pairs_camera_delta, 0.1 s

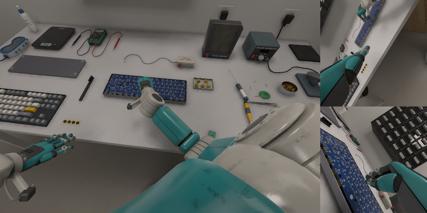R -69 -80 546, -11 -1 99, -24 -97 -3, 0, tips 10 28 82, 16 34 83, 4 33 83, -7 26 44, -14 26 40. L -258 139 344, -3 65 76, -26 73 -63, 19, tips 37 -68 49, 18 -94 64, 3 -101 68, -11 -95 64, -26 -82 55. Head -38 56. Camera 476, 0 -56 -83

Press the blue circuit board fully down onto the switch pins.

R: position x=+1 y=+1 z=+2 rotation rx=-0.3 ry=-1.5 rz=+3.2 thumb thumb_x=+0 thumb_y=+8 thumb_z=-3 index index_x=-1 index_y=-3 index_z=-2 middle middle_x=-1 middle_y=-3 middle_z=-2 ring ring_x=+0 ring_y=+0 ring_z=-1 little little_x=+0 little_y=+0 little_z=-2 | L: position x=+0 y=+0 z=+0 grip=-1 thumb thumb_x=+0 thumb_y=+0 thumb_z=+0 index index_x=+0 index_y=+1 index_z=+1 middle middle_x=+0 middle_y=-1 middle_z=-1 ring ring_x=+0 ring_y=+0 ring_z=+1 little little_x=+0 little_y=+0 little_z=-1
